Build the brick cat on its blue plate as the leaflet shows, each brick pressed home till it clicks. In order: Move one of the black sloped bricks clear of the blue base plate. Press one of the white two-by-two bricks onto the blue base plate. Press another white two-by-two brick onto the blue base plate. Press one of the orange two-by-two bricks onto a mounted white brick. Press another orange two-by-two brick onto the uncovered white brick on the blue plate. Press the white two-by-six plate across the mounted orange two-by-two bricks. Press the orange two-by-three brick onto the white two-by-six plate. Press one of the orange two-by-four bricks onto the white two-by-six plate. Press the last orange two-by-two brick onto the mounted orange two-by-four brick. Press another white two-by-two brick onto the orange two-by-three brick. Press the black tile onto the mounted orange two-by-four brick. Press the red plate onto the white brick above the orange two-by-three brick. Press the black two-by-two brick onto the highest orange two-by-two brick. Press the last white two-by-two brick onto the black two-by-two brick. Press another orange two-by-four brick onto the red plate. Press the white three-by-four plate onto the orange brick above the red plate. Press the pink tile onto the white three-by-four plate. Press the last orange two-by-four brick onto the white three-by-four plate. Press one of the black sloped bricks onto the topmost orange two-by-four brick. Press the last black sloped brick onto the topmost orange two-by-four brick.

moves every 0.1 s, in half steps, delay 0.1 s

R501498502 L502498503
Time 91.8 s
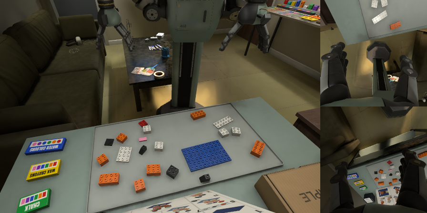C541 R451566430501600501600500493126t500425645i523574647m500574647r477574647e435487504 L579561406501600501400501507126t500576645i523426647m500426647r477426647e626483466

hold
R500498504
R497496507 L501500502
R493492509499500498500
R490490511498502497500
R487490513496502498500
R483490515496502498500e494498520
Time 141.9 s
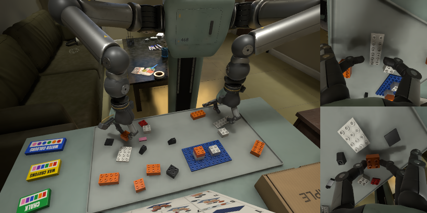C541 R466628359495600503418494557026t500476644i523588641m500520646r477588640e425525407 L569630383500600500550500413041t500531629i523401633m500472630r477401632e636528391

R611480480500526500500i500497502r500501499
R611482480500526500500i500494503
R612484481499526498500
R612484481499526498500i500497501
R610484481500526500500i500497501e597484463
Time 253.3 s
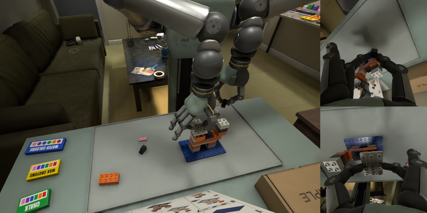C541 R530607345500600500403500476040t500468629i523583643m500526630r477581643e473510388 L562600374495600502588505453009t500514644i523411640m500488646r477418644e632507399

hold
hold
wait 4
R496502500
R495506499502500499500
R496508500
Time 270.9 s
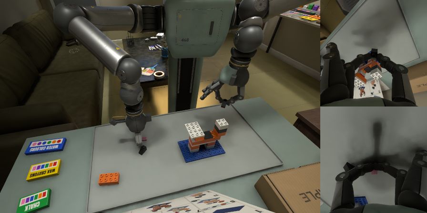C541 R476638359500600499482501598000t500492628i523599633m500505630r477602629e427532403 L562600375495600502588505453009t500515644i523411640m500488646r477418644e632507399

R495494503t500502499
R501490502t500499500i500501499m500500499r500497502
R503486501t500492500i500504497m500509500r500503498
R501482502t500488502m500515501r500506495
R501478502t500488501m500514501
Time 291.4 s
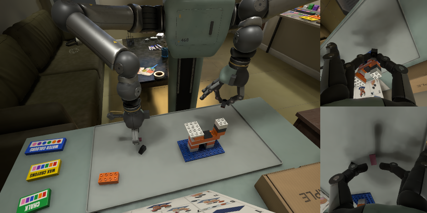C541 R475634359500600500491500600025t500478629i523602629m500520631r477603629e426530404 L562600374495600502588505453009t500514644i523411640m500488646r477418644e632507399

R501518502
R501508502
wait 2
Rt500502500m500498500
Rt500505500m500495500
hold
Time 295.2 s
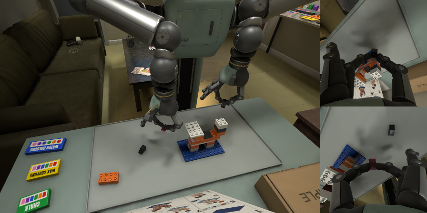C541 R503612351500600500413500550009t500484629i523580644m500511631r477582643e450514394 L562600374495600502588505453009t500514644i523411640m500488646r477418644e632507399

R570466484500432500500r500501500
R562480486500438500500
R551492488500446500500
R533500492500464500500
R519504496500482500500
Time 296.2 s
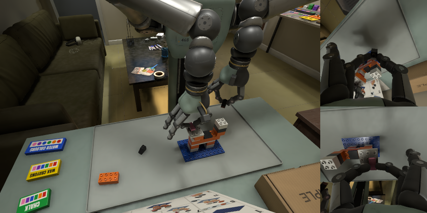C541 R525605345500600500403500475009t500484629i523581643m500511631r477582644e470507390 L562600375495600502588505453009t500514644i523411640m500488646r477418644e632507399

hold
hold
hold
hold
R498498504
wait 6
R495502499
R490506499503500501500
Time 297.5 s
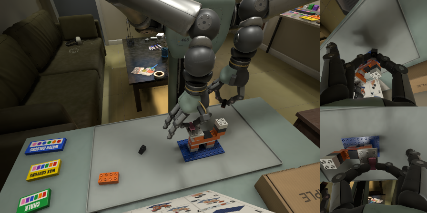C541 R525605345500600500403500475009t500484629i523581643m500511631r477582644e469507391 L562600374495600502588505453009t500514644i523411640m500488646r477418644e632507399

R493506500
R498506501
R501506502
R499504503
R499504503
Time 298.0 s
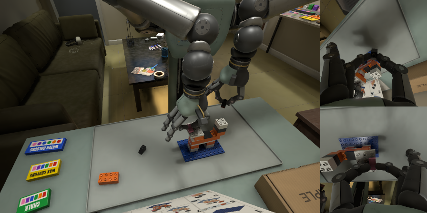C541 R524607345500600501403500475009t500484629i523581643m500511631r477582644e469508390 L562600374495600502588505453009t500514644i523411640m500488646r477418644e632507399

R499506503
R499506503
R498510501
R498512501
R499510503
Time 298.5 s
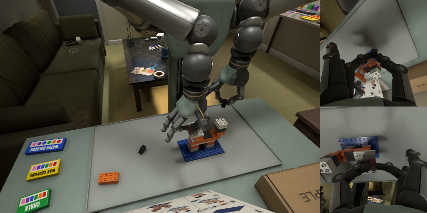C541 R524608345500600501403500475010t500484629i523581643m500511630r477582644e469509390 L562600375495600502588505453009t500514644i523411640m500488646r477418644e632507399

hold
R498508501500500500500
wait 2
R498504501
R498502501t500502499i500501500m500495498r500500499
R498500501t500501500m500498500r500500499
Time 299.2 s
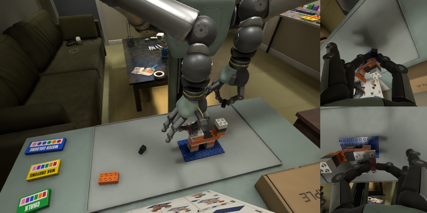C541 R524608345501600501403501476010t500484628i523581643m500512630r477582644e469509389 L562600375495600502588505453009t500514644i523411640m500488646r477418644e632507399

R498498501t500499500i500499500m500501500r500501500
Ri500499500r500501500
Rt500499500m500502500
R501496502t500498500m500502500
R501494502t500496500m500504500
R499486503t500494500i500507496m500507500r500507496
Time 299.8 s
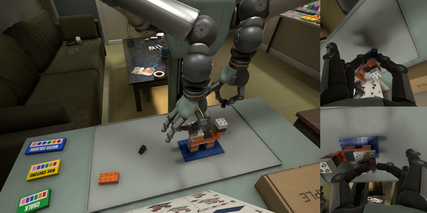C541 R524608345500600501403501476013t500483629i523581643m500513630r477582644e469509390 L562600374495600502588505453009t500514644i523411640m500488646r477418644e632507399

R499474503t500496500i500514492r500513492
R499468503i500516490r500513491
R501470502i500511493r500512491
R501482502i500509494r500510493
Ri500506495
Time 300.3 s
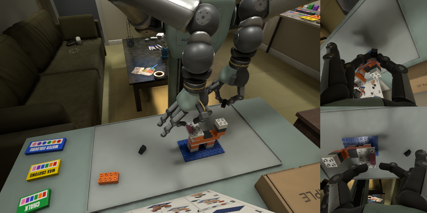C541 R524601344500600501403501475024t500478628i523596634m500520630r477596634e469506391 L562600375495600502588505453009t500514644i523411640m500488646r477418644e632507399

Ri500505496r500504497
Rr500502498
Rt500500501m500501501
Rt500494507m500507506
Rt500480515m500523515
Rt500459517m500541516
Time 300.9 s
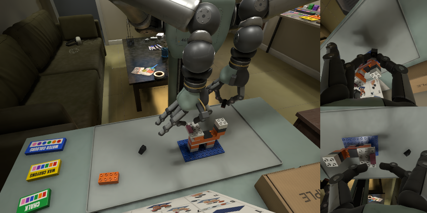C541 R524601344500600501403501475026t500477630i523603629m500521632r477602629e469506391 L562600374495600502588505453009t500514644i523411640m500488646r477418644e632507399

Rt500457512m500546510
Rt500464503
Rt500479498m500517498
R499498503
hold
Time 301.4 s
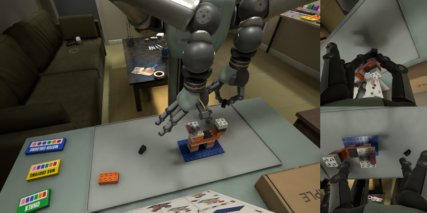C541 R524601345500600501403501475126t500429646i523603629m500573647r477602629e469506391 L562600374495600502588505453009t500514644i523411640m500488646r477418644e632507399

R497498502500502500500t500500499m500499500
R486496497500510500500t500504499m500495500
R470496490500522500500t500507499m500491500
R444498480498540501500t500510500m500490500
R421500470498554501500t500511500m500490500
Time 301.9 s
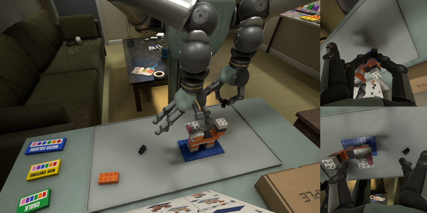C541 R521601343500600501401500484121t500430645i523603629m500569647r477602629e467506392 L562600375495600502588506453009t500514644i523411640m500488646r477418644e632507399

R408510464500564500500t500509500m500490500
R405524462500568500500t500507500m500489500
R405534462499570503500t500506500m500489500
R405540462499570503500t500506500m500489500
R405540462498570501500t500507500m500489500e477536493
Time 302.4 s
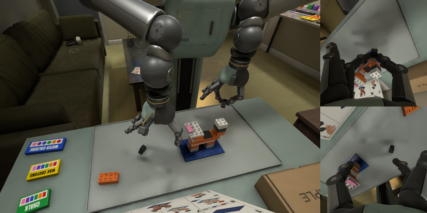C541 R496606333500600501410499543093t500442645i523603629m500553647r477602629e455513392 L562600374495600502588505453009t500514644i523411640m500488646r477418644e632507399

R405540462500570500500t500507499m500489499
R405540462501568502500t500508500m500489500
R406540463501568502500t500509500m500489500
R411538465499566503500t500509500m500490500
R417536466499560503500t500509500m500495500
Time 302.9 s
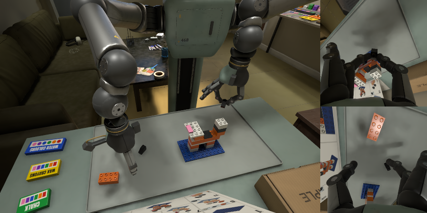C541 R470618322500600503455497589068t500451645i523603629m500537647r477602629e449524390 L562600374495600502588505453009t500514644i523411640m500488646r477418644e632507399

R439526476498544501500t500509500m500496500
R464514487500528500500t500509500
R484504496500514500500t500510500
R497500499498504501500t500502499i500499501m500495499r500500501
Rt500504499i500496504m500491498r500496503
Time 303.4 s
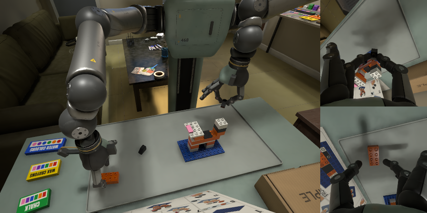C541 R454624316500600503491497600049t500463645i523603629m500530647r477602629e451533387 L562600374495600502588505453009t500514644i523411640m500488646r477418644e632507399

Ri500500499m500501500r500501500
Ri500501499m500501500r500501500
Rt500503500m500505501
hold
R505496504
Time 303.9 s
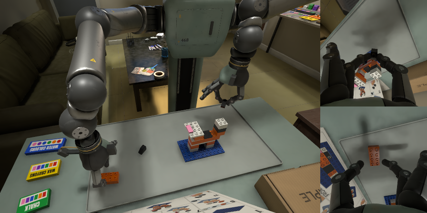C541 R454624316500600503491497600043t500467645i523602629m500528646r477603629e451533387 L562600374495600502588505453009t500514644i523411640m500488646r477418644e632507399

Rr500501499
Rr500502498
hold
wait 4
R502506503
R500516504
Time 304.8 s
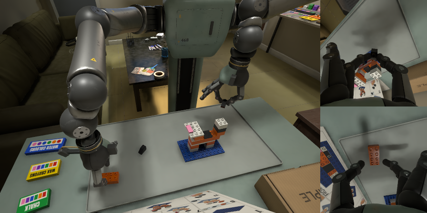C541 R455624316500600503491497600043t500469645i523603629m500530646r477601631e451532387 L562600374495600502588505453009t500514644i523411640m500488646r477418644e632507399

R501528506
R501536506500502500500t500501500m500498500r500502498
R501532506t500504500m500495500
R500520504
R500508504t500504500m500495500
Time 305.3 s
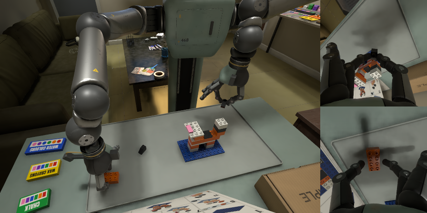C541 R455631317500600503492497600042t500469645i523603629m500529646r477600631e450537387 L562600374495600502588505453009t500514644i523411640m500488646r477418644e632507399

Rt500504500m500495500
Rt500504500m500495500
Rt500504500m500495500
Rt500504500m500495500
Rt500502500m500496499
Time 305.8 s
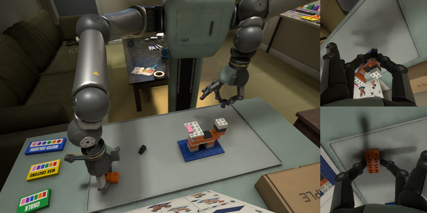C541 R455633317500600503492497600029t500475645i523603629m500521647r477600631e450537387 L562600374495600502588505453009t500514644i523411640m500488646r477418644e632507399

Rt500505498i500496503m500490496r500500499
Rt500509497i500494505m500484494r500497503
Rt500510497i500494505r500494505
Rt500511497i500494505m500485495r500494505
R502496503i500494505r500494505
R506486506500498500500i500493505r500495504
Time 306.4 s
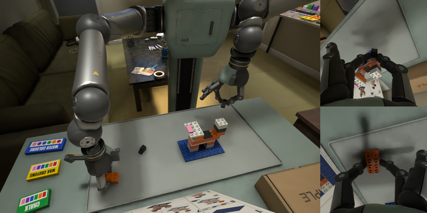C541 R455633317500600503492497600026t500475645i523597634m500520646r477595636e450537387 L562600374495600502588505453009t500514644i523411640m500488646r477418644e632507399

R514472508500492500500i500493504
R535456516500476500500i500494504r500498501
R560448527500462500500i500493504
R582444535500448500500i500493504r500499501
R597446542500438500500i500495503r500496502
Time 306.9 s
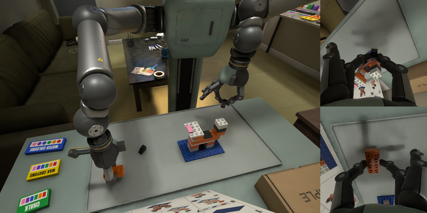C541 R462625320499600503475497597026t500476645i523587641m500520646r477589640e448531388 L562600374495600502588505453009t500514644i523411640m500488646r477418644e632507399

R603448543501434502500i500496502e526448505
R603448543501432502500i500497501r500498501
R601448544500434500500i500498501r500497502
R600450542502434499500i500498501r500496502
R599450541502434499500i500497501r500497501
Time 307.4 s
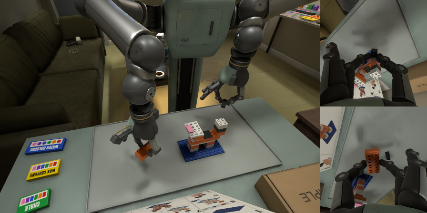C541 R490611330497600501423497564026t500476645i523580644m500520646r477585642e454517391 L562600374495600502588505453009t500514644i523411640m500488646r477418644e632507399

R602450541500434500500i500498501r500499500
R603454543500434500500r500498501
R601464544500434500500r500496501
R595482541502438499500
R581498533502446499500
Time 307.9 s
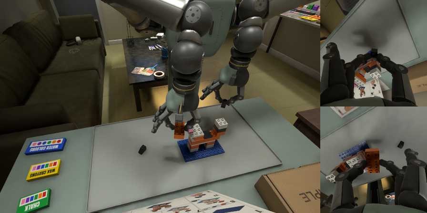C541 R515600340497600500401497512026t500476645i523578645m500520646r477581644e467506392 L562600375495600502588505453009t500514644i523411640m500488646r477418644e632507399

R554506524500464500500
R526508512500482500500
R509504507
R502502503
hold
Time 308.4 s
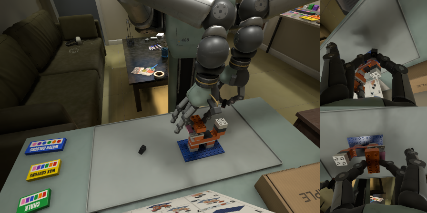C541 R531600346497600500403497476026t500476645i523578645m500520646r477578645e475505391 L562600374495600502588505453009t500514644i523411640m500488646r477418644e632507399

hold
hold
hold
R497498502
R496498500
hold
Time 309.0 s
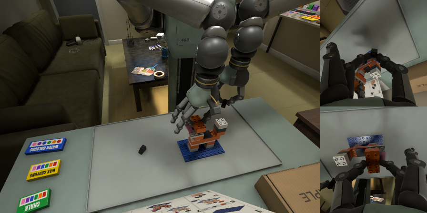C541 R531600346497600500403497477026t500476645i523578645m500520646r477578645e475505391 L562600374495600502588505453009t500514644i523411640m500488646r477418644e632507399

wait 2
Rt500517494i500502499m500475490r500502499
Rt500526489m500463481
Rt500526488i500501499m500463480r500501500
Rt500527488i500499500m500462479
Rr500499501
hold
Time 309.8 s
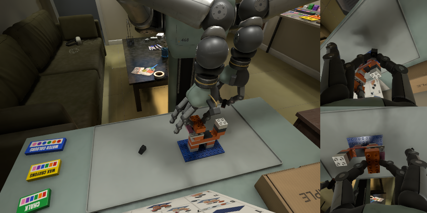C541 R530600346497600500403497477025t500477644i523578645m500519646r477579644e475505391 L562600374495600502588505453009t500514644i523411640m500488646r477418644e632507399

hold
R497504502499498498500e500500500
R497510502501498497500
R497510502
R498506501
R499506503
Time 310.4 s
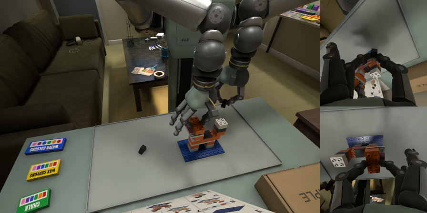C541 R530602346498600500403499476025t500477644i523578645m500519646r477578645e474505391 L562600374495600502588505453009t500514644i523411640m500488646r477418644e632507399

R499506503
hold
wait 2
R499508503
R499512503
R498516504
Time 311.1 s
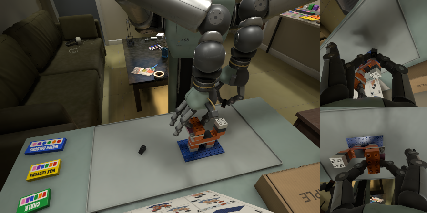C541 R530602346499600500403499476024t500477644i523578645m500519646r477578645e474506390 L562600375495600502588505453009t500514644i523411640m500488646r477418644e632507399

R498518504
R498522504
R498526504
R498526504
R498528504
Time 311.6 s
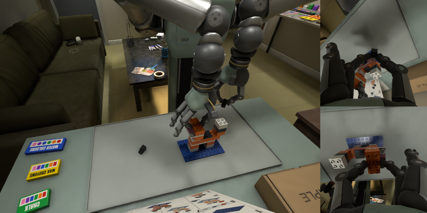C541 R530603346499600499403499476024t500478643i523578645m500520645r477578645e474507390 L562600375495600502588505453009t500514644i523411640m500488646r477418644e632507399

hold
hold
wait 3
R497528502
R497532502
hold
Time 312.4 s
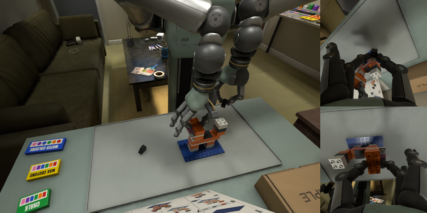C541 R530604346499600499403498476024t500478643i523578645m500520645r477578645e474507390 L562600375495600502588505453009t500514644i523411640m500488646r477418644e632507398

R497534502
hold
hold
R497522502t500519493m500470488
R498510504t500507498m500489497
R499502503t500499500m500500501
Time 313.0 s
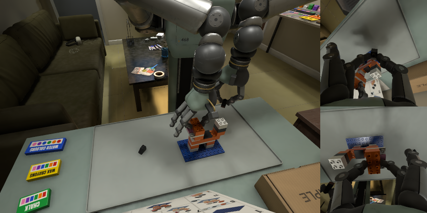C541 R530604346498600499403498476025t500478643i523578645m500520644r477578645e475507390 L562600375495600502588505453009t500514644i523411640m500488646r477418644e632507398

R499496503
R499494503m500499500
R499494503t500499500m500500499
R499484503499502498500t500498500m500502499
R497474502499508498500t500501500i500524485m500496499r500524485
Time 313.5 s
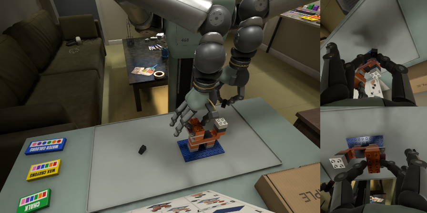C541 R530603346499600500403499476030t500475644i523578645m500523645r477578645e474506390 L562600374495600502588506453009t500514644i523411640m500488646r477418644e632507399

R490468503500522500500t500512497i500520488m500480494r500520488
R483468503500538500500t500522492i500510494m500467486r500510494
R475476501500556500500t500497502i500508493m500505503r500508493e488492507
R469488500500568500500t500494503m500514506r500507494e488490507
R468496501501572502500t500490504i500507494m500520508r500507495e483500503
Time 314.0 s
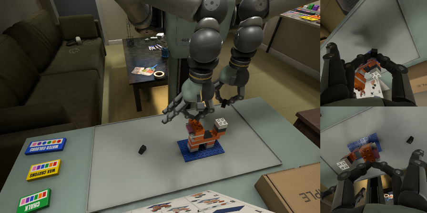C541 R527596346499600500400499504000t500487641i523593637m500502638r477593637e471503392 L562600375495600502588506453009t500514644i523411640m500488646r477418644e632507399

R469502502500574500500t500495502r500504497e480510498
R469506502500574500500i500504496r500503497e480504502
R466508502500574500500i500504496e481506500
R468510501500574500500i500504497e477514497
R468512501500574500500r500504497e476518496
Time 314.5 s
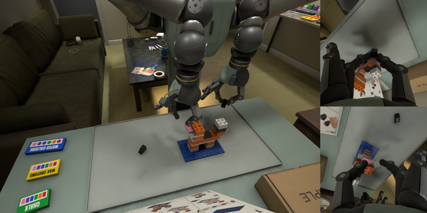C541 R517597346499600502432498573027t500477645i523597634m500522646r477600632e465504394 L562600374495600502588505453009t500514644i523411640m500488646r477418644e632507399

R468512501500572500500e482508501
R469510502500572500500t500498500i500504496m500502500r500503497e480508502
R469510502502574499500t500494500i500504496m500505500r500501499e476518498
R469512502502574499500t500493500m500507500
R468512501500574500500t500494500e477516500 L497490499500502500500
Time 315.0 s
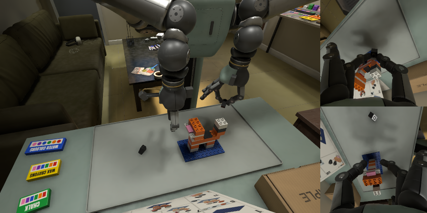C541 R508600346501600503495497600033t500474645i523599632m500524646r477603629e457507394 L562600375495600502588505453009t500514644i523411640m500488646r477418644e632507399

R468512501500574500500e481506504 L490480492500506500500
R468510501500574500500e479510503 L476472475500520500500
R468510501502572499500e473520502 L459472455500534500500
R468512501502574499500e472524503 L442478435499548498500
R468512501500574500500e470524504 L429486421499558498500
